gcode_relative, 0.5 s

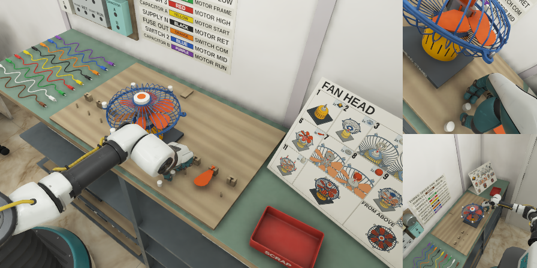R 427 -530 27, 0 0 -100, 98 18 0, 26, tips 15 26 124, 24 67 125, 6 67 125, -10 40 65, -21 39 57. Base. Camera 18 -861 731, 60 35 -72, 52 -85 1

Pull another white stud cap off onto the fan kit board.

G91 G1 X11.0 Y1.7 Z47.3 A-0.1 B2.7 C-6.6 S25.4
M100 (little) -0.4 -0.1 1.6
